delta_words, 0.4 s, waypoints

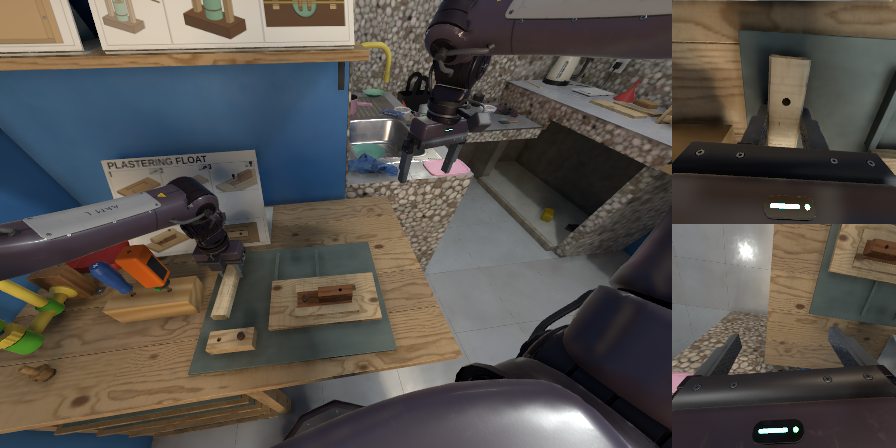R 207 285 450, 0 100 0, -94 0 -34, 110. L -300 563 354, 0 100 0, 100 0 7, 38. Base. Camera 588, 0 71 70, 100 0 0

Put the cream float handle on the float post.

R tipaway 0 L right 4 up 29 near 3 cw 3 close 38 B500500500
